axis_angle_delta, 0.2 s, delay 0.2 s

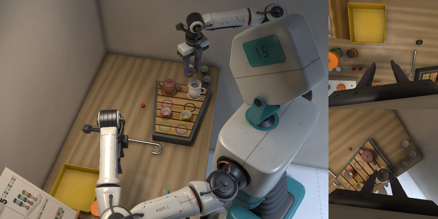R 482 -196 171, 1 -1 -100, -28 -96 1, 44. L 410 320 138, 0 0 -100, 64 -77 0, 56. Base. Camera -94 645 1159, 41 -47 -78, -76 -65 -1

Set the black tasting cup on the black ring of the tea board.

right position: -5.3 6.7 -3.1; rotation: 0.13 0.12 -0.98 3.6; gripper: 4.1
left position: 0.0 0.0 0.0; rotation: -0.83 -0.50 -0.23 0.1
base: 0.0 0.0 0.0
